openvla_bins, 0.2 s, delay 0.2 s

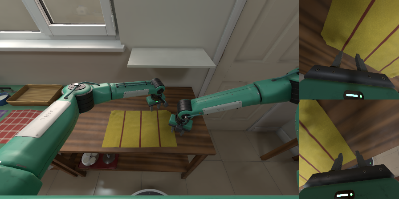R 158 187 675, -1 68 73, 93 27 -24, 42. L 37 61 802, -2 64 77, -93 28 -25, 42. Base. Head 0 45. Camera 681, 0 -70 -71

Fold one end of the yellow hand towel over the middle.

126 136 126 129 115 117 97 152 132 130 129 134 141 97 128 128 128 128 128
